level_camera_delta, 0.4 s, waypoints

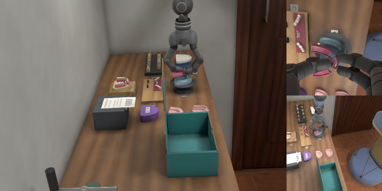R 119 547 1301, -1 100 0, 100 1 -4, 12, tips 0 -18 159, 15 16 160, -15 16 160. Base. Camera 634, -3 44 90, 100 8 0

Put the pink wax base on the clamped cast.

R518506508500500499497t500502499i500499499m500499499 B500500500
